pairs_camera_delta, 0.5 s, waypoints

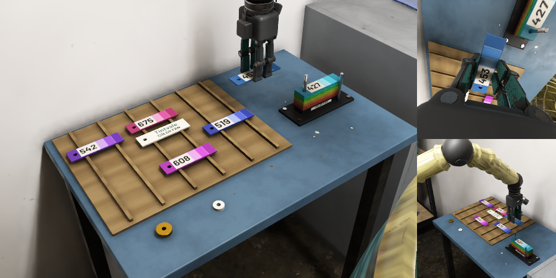R 113 -170 1122, 3 77 63, 56 52 -65, 35. Base. Camera 1500, -3 -77 -64

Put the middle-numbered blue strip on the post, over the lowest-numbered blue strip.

position x=+150 y=-24 z=+4 rotation rx=-0.2 ry=-0.5 rz=-0.7 grip=-8
